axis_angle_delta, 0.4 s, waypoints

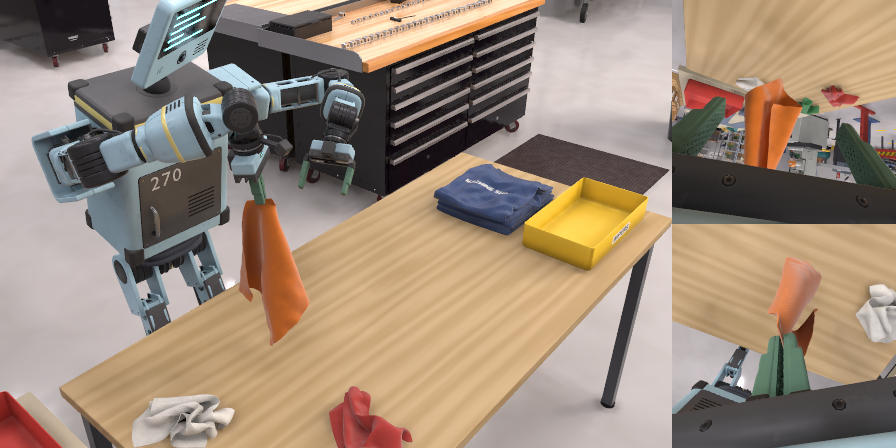R 519 -79 440, 0 15 -99, 55 -82 -12, 3. L 388 233 298, 30 -68 -67, 91 40 0, 110. Base. Camera 1553 -888 1138, -61 61 -51, 72 70 -2

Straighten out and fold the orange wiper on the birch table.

right position: 0.0 0.2 -1.2; rotation: -0.28 0.08 -0.96 16.5; gripper: 0.5
left position: 0.0 0.0 0.0
base: 0.0 0.0 0.0
